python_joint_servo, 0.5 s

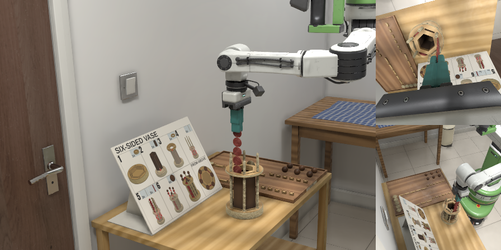R joints -99 85 91 96 -85 -90 10, 642 357 308, 1 0 -100, 14 99 0, 3. Torso joints 546. Base. Camera 29 1780 774, 47 -84 -28, -88 -48 -3
arm.servo_j([-1.722, 1.488, 1.582, 1.681, -1.490, -1.563, 0.177])
arm.gripper.move(0.003)
torso.move(0.546)
base.move(0.000, 0.000, 0.000)

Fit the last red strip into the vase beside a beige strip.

arm.servo_j([-1.719, 1.394, 1.678, 1.644, -1.389, -1.473, 0.194])
torso.move(0.547)
